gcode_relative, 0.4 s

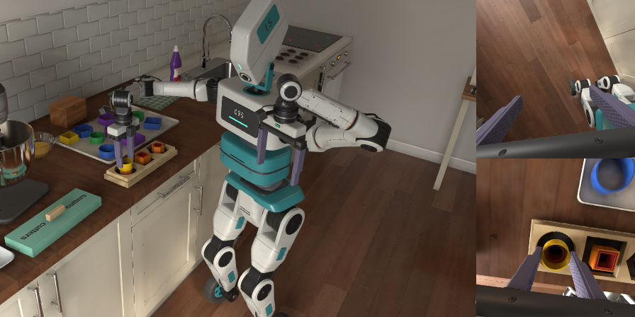R 458 -284 72, 0 0 -100, -94 -35 0, 53. L 320 361 311, 0 0 -100, 0 -100 0, 128. Base. Camera 1234 1130 1017, -61 -62 -50, -74 66 8

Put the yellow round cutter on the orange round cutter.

T1 G91 G1 X0.0 Y0.0 Z-9.9 A0.0 B0.0 C0.0 S44.8
